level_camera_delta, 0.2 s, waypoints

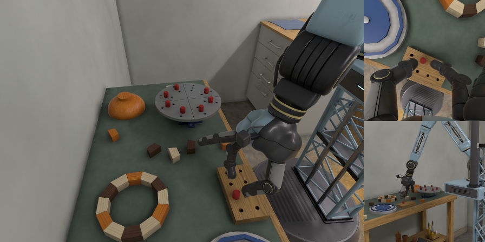R 130 399 279, -30 95 -12, -50 -5 86, 26, tips 0 -26 176, 30 125 157, 0 23 178, -30 125 157. Base. Camera 490, -1 63 78, 100 1 0

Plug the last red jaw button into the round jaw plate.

R501513498500500500499t500500500i500500501m500500500r500500500
